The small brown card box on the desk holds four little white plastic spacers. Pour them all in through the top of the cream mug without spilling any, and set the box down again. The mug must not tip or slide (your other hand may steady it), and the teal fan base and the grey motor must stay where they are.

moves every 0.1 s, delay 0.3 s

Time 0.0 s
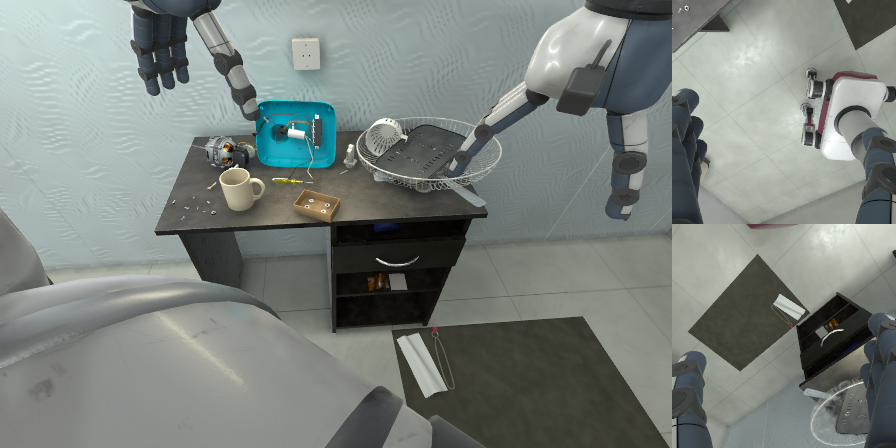C546 R549554317500600500417500556126t500425645i523574647m500574647r477574647e567473243 L457546349500600500583500444126t500576645i523426647m500426647r477426647e477463276

hold
R500503500 L500503500
R500511501e502509502 L501511501e502510503
R501520501499500501500e505518504 L503523504498500501500e506520509
R502527502e506522505 L506535508496500503500e511527517
R502529503e506521506 L507542511495500503500e513528524
R500525501e506520505 L506539510496500503500e514528523
R499520500e505518503 L505534508496500503500e514527520
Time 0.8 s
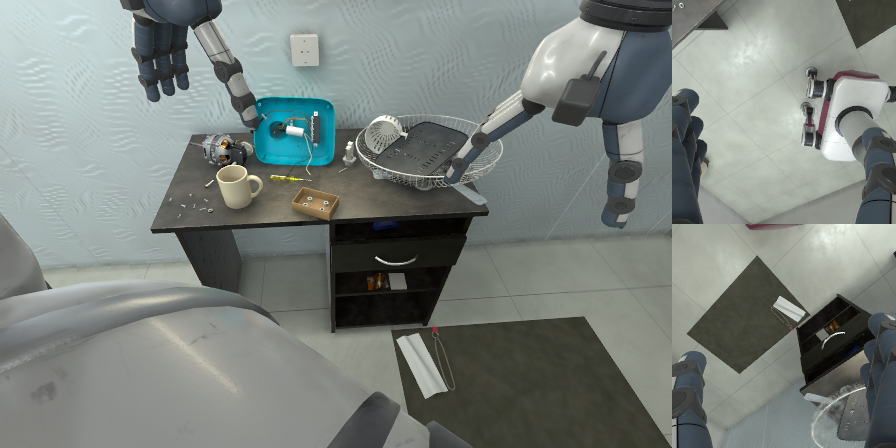C546 R548556315499600499417500556126t500425645i523574647m500574647r477574647e567472242 L457548348499600498583500444126t500576645i523426647m500426647r477426647e477463276

R500518498e505516502 L506533508496500503500e514527520
R500514498e505515500 L505528507497500502500e513525516
R498505498501500499500e503510497 L502516504498500501500e509518508
R498498498 Le503507502
hold
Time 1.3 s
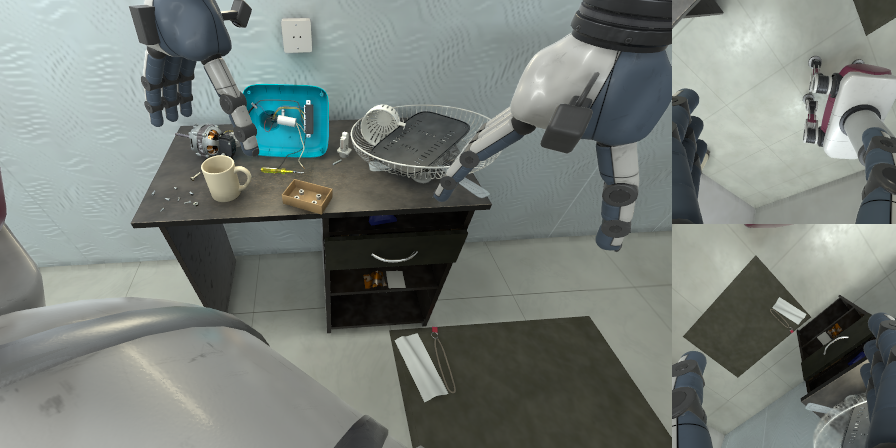C546 R543556309499600499417500556126t500425645i523574647m500574647r477574647e565471237 L456557346493599490583500444126t500576645i523426647m500426647r477426647e480466281

L500500499
hold
L501502502t500499500i500501500m500501500r500501500
L501504508500503499500
L503510518501506498500t500498500i500502500m500502500r500502500
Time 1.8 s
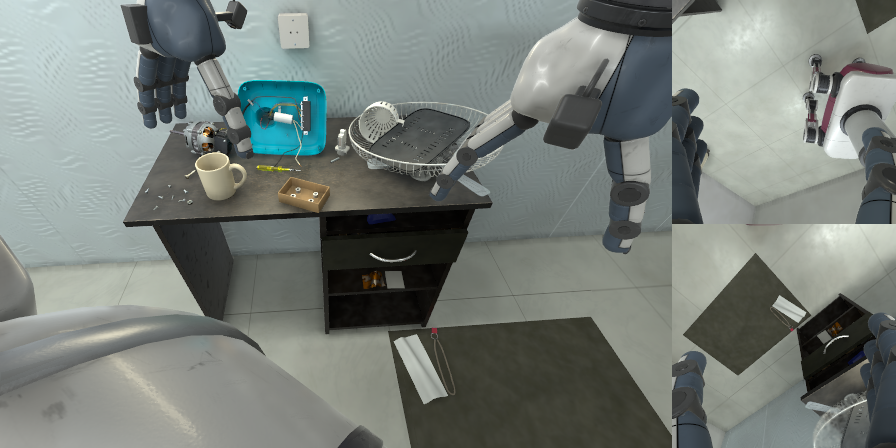C546 R541553306500600501417500556126t500425645i523574647m500574647r477574647e565470234 L455556345493599489583500444126t500576645i523426647m500426647r477426647e481467281

L505518531502509496500t500496502i500502501m500502501r500502501
L507523540502512494500t500499500i500501500m500501500r500501500
L508524543502514493500t500497501i500502500m500502500r500502500
L507525544503516493500t500486504i500508502m500508502r500508502
L507526543504516492500t500497499i500504499m500504499r500504499
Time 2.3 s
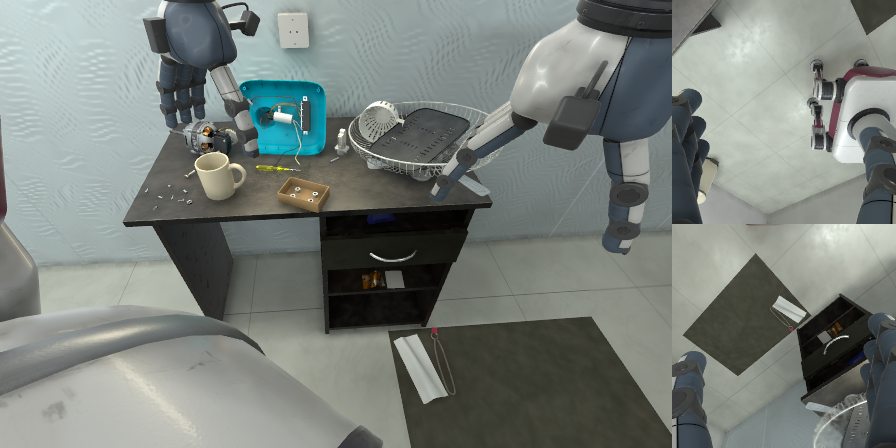C547 R541554306500600500417500556126t500425645i523574647m500574647r477574647e565470234 L456561354496599491576497435126t500573646i523428647m500428647r477428647e478468288

L508527542504516492500t500499499i500499500m500499500r500499500
L507526540503517492500t500495501i500503501m500503501r500503501
L506525538503517492500t500500498i500503499m500503499r500503499
L506524536504516492500t500499498i500503499m500503499r500503499
L506524534504516492500t500500498i500501499m500501499r500501499
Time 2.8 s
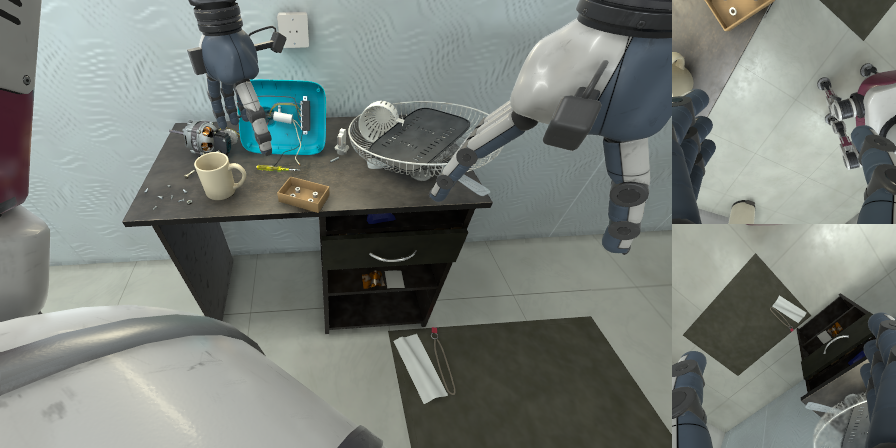C547 R541554306500600501417500556126t500425645i523574647m500574647r477574647e565470234 L461575377507600494553491416118t500567646i523432647m500432647r477432647e467475310

L505523531503516492500t500498499i500503499m500503499r500503499
L505522529503517492500t500498500i500501500m500501500r500501500
L505522526504517492500t500488502i500507501m500507501r500507501
L504522524504516492500t500497500i500505500m500505500r500505500
L504521522503516493500i500504500m500504500
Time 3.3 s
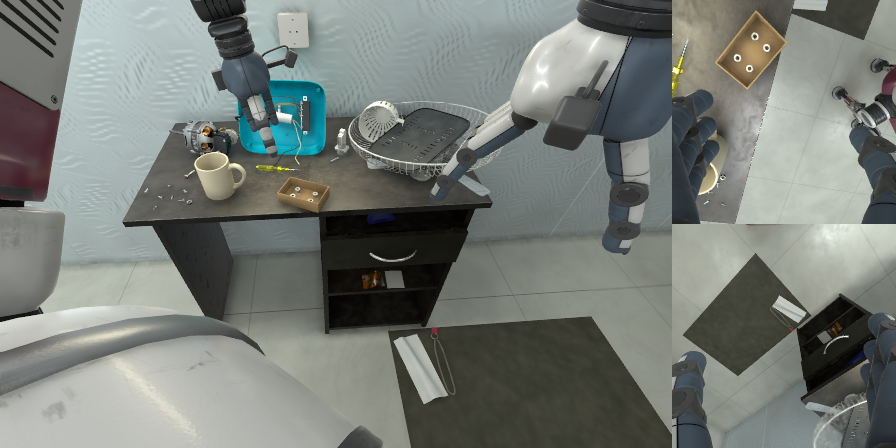C546 R541554306500600501417500556126t500425645i523574647m500574647r477574647e565470234 L464588395519598494524490404109t500564645i523438647m500438647r477438647e455489328

L504520519503516493500t500501499
L503520517503516492500i500501500m500501500
L502519514503516492500t500490501i500506500m500506500r500506500
L502518512503516492500t500499500i500499500m500499500r500501500
L502517510503516492500i500499500m500499500r500499500
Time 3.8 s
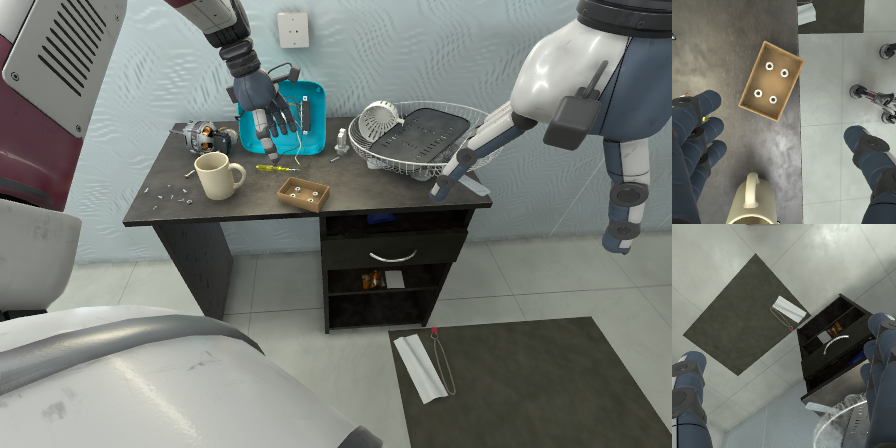C547 R541554306500600500417500556126t500425645i523574647m500574647r477574647e565470234 L467599407530595491492494401100t500560645i523443647m500443647r477443647e447507340

L501517507502514493500t500503499
L500516505502511495500
L501510503502506497500
L501504501
hold
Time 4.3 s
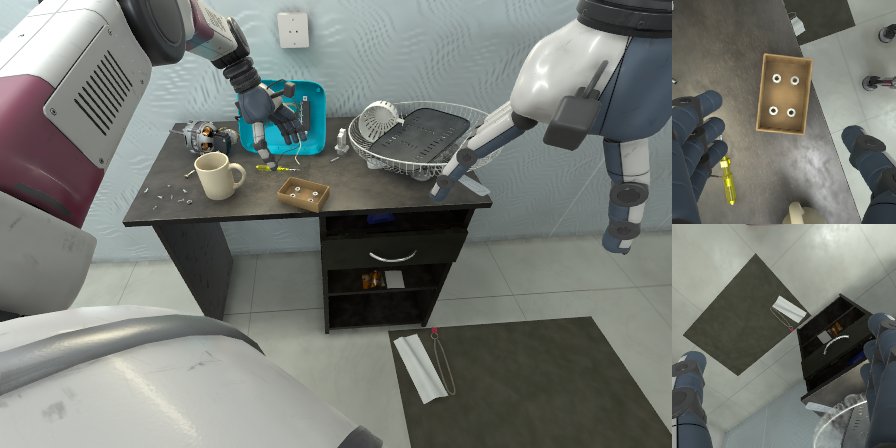C547 R541554306500600500417500556126t500425645i523574647m500574647r477574647e565470234 L468608412540591485464500407097t500558645i523443647m500443647r477444647e443526346

L500500500500500500500
hold
hold
R501505501499500500500e499504502 L500506500499500500500e500504502
R501515502499500501500e500510505 L500517500e498509505
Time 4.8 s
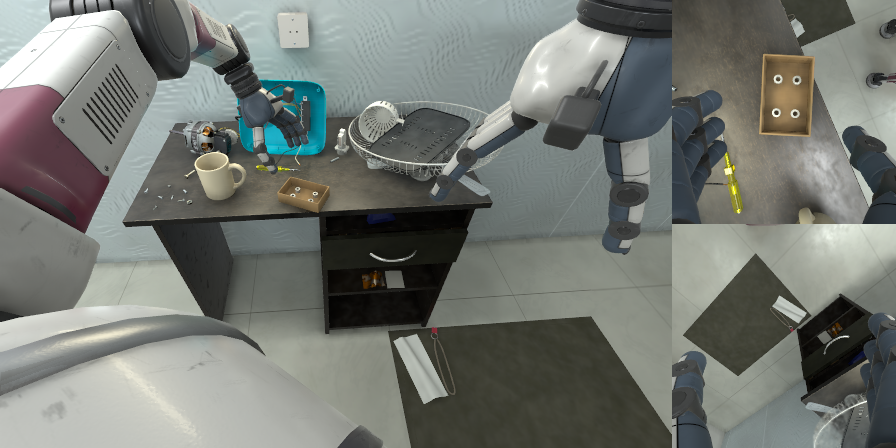C546 R541554306500600500417500556126t500425645i523574647m500574647r477574647e565470234 L468610413541590485461502408098t500559645i523443647m500443647r477444647e442530347

R501523503499500501500e503516506 L500526500499500501500e496511508
R501523502e509518506 L501524501e494508508
R500517499e519520505 L500516500e492503507
R499507497501500499500e522517502 L500504500501500499500e491497503
R499499497501500499500e513508499 L500496500501500499500e492494500
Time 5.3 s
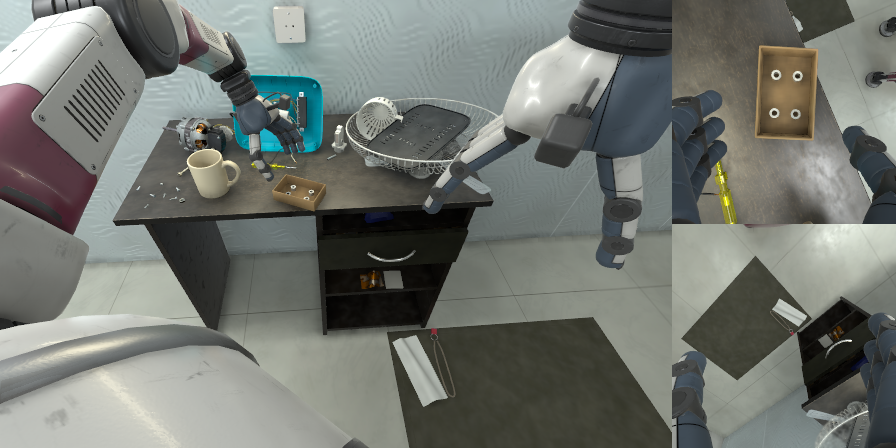C547 R539556303499600499417500556126t500425645i523574647m500574647r477574647e563468232 L465613408540590483461500408098t500559645i523443647m500443647r477443647e439528345

hold
hold
hold
hold
L503508497t500497500
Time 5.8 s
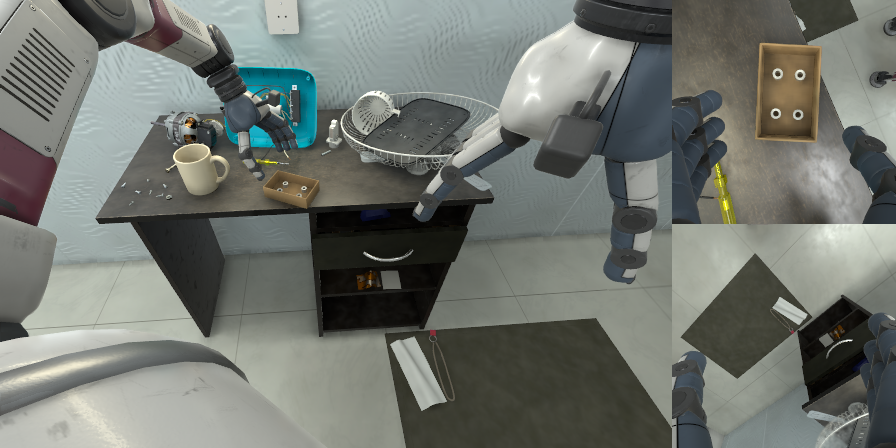C546 R536552298500600500417500556126t500425645i523574647m500574647r477574647e567469229 L462608405541590485461503408098t500559645i523443647m500443647r477443647e432521342

L506515494500499500500t500493500i500502500m500502500r500502500
L508522495t500498500i500499500m500499500r500500499
R500501501 L507524497500499500500t500496500i500501500m500501500r500502500
L506522497t500499500i500502500m500502500r500503500
L504518498t500498500i500504500m500504500r500506500
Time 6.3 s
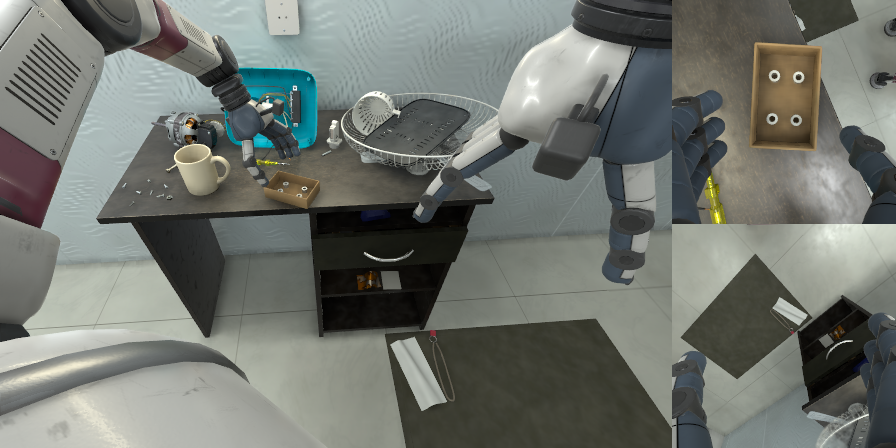C546 R536552298500600500417500556126t500425645i523574647m500574647r477574647e567469229 L464613403541590485461502408093t500555645i523444647m500444647r477444647e433522342

L503514499t500498500i500504500m500504500
L503510499i500504500m500504500r500505500
Lt500498500i500504500m500504500
L500501500t500498500i500504500m500504500
Lt500497500
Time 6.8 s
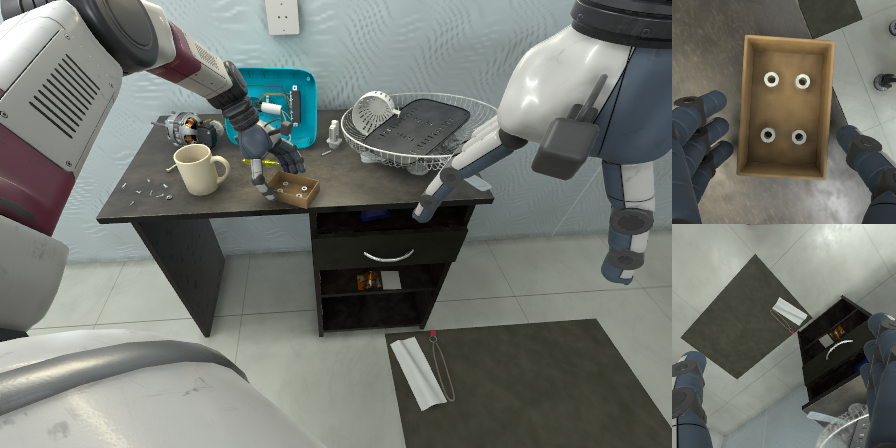C547 R536552298500600500417500556126t500425645i523574647m500574647r477574647e567469229 L467623402541590485462502408088t500553645i523447647m500447647r477450646e435528344

Lt500499500i500501500m500501500r500502500
Lt500498500i500503500m500503500r500504500
Lt500491500i500510500m500510500r500505500
Lt500490500i500504500m500504500r500505500
Lt500497500i500504500m500505500r500505500
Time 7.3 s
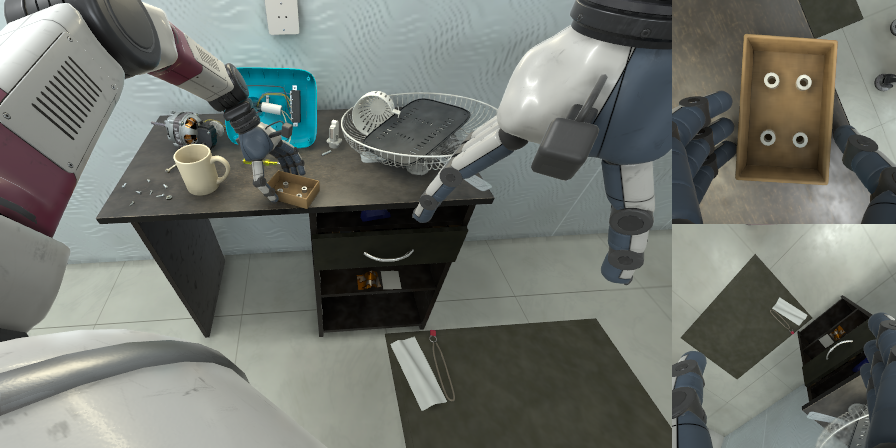C547 R536552298500600500417500556126t500425645i523574647m500574647r477574647e567469229 L467624402541590485462502408082t500551645i523451647m500451647r477452646e435528344

Lt500504500i500500499m500500499r500501500
Lt500501500i500502500m500502500r500501500
Lt500496500i500504500m500503500r500502500
Lt500493500i500505500m500505500r500504500
Li500505500m500505500r500504500
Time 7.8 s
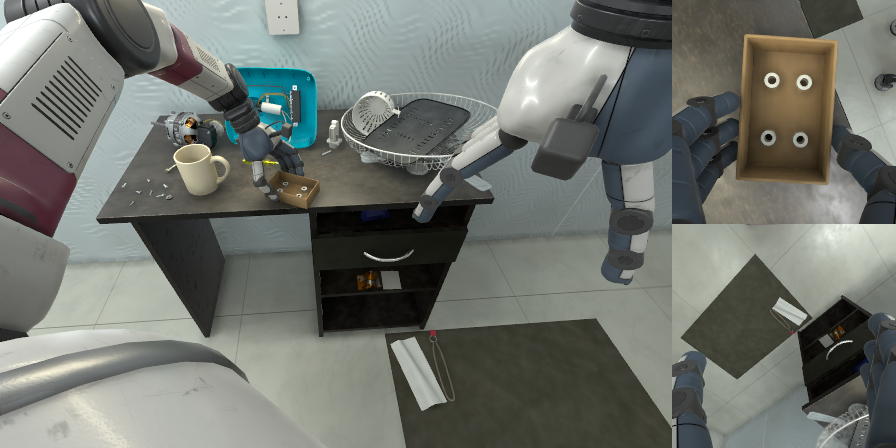C546 R536552298500600500417500556126t500425645i523574647m500574647r477574647e567469229 L467624402541590485462502408072t500547645i523457646m500457646r477458646e435528344

Lt500494500i500505500m500505500r500504500
Li500505500r500504500
Lt500493500
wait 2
L500493500
L499484500
L497470500501499500500
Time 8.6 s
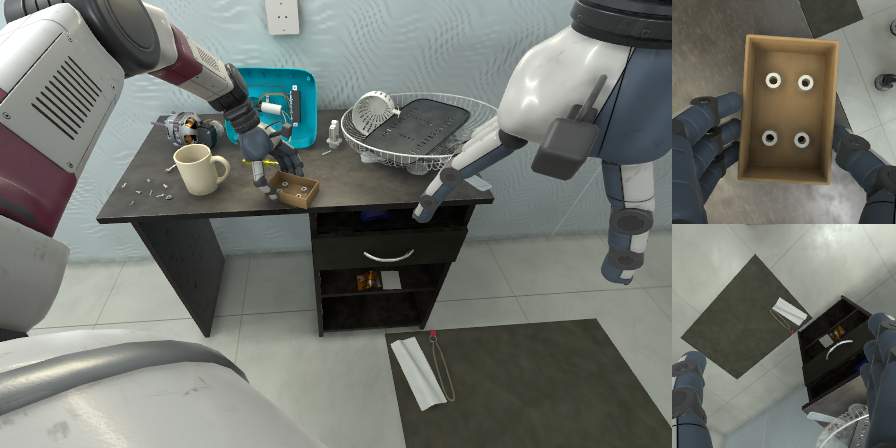C546 R536552298500600500417500556126t500425645i523574647m500574647r477574647e567469229 L467624402541590485462502408068t500545645i523460647m500460647r477460647e435528344

L494459501501498501500
L487453502503496504500
L481453502506494506500
L475458502509492508500
L471464503510490510500
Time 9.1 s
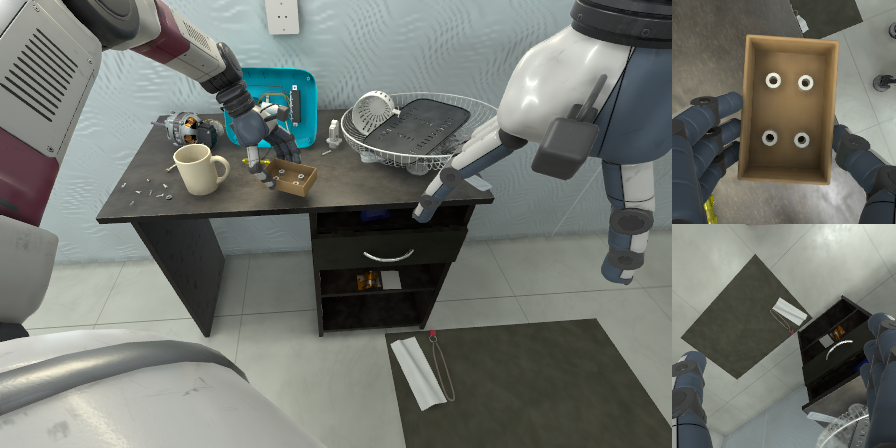C547 R536552298500600500417500556126t500425645i523574647m500574647r477574647e567469229 L465612402541590487463503407068t500545645i523460647m500460647r477460647e433519341

L468471504510490511500
L466476504510490511500
L463481504510489511500
L460485505511489511500
L457488505510490511500
